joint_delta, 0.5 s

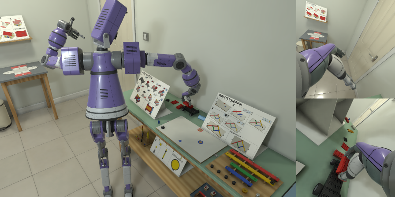R joints 42 89 -106 62 -143 -42 -152, 192 -638 71, 10 -19 -98, 89 47 0, 58, tips 15 9 124, 24 82 125, 6 82 125, -10 42 56. L joints 79 47 -21 110 57 -94 89, 531 226 581, 41 -64 -65, -81 -58 6, 96, tips 15 12 123, 21 -106 124, 4 -106 125, -13 -107 122. Torso joints 521. Base. Camera -1324 -158 981, 87 -9 -48, -10 -99 -1

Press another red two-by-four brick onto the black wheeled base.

R474451490446544479479485t502527496i499486498m500486497r500499500 B500500500
